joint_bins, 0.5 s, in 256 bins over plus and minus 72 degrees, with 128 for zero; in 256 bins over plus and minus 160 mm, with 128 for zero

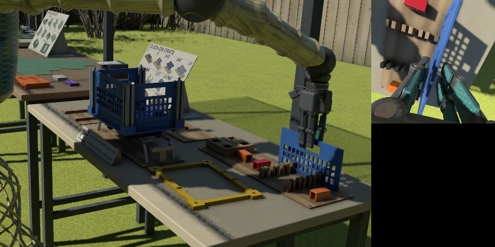R joints 93 41 59 57 -72 -68 -82, 928 -492 128, 0 -1 -100, 100 6 0, 24. Torso joints 718. Base. Camera -112 -1554 562, 48 83 -27, 87 -49 5

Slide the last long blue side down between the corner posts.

128 128 128 128 128 129 128 0 128 128 128 128
